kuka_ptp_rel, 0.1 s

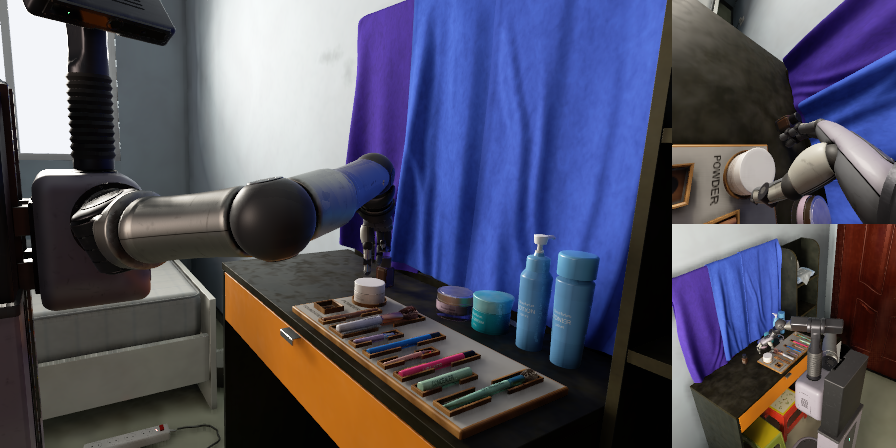R joints 115 67 76 107 -75 -59 -6, 500 -170 837, 0 0 -100, 72 69 0, 68, tips 12 -1 105, 20 79 106, 5 79 105, -8 34 55. Torso joints 557. Base. Camera 6 -849 1061, 51 84 -18, 86 -51 3

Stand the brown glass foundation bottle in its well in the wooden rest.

PTP_REL {A1 -0.60, A2 -3.13, A3 0.10, A4 -1.30, A5 -3.36, A6 0.77, A7 6.52}
GRIP(68.6)
SET_torso({t1 0.9})
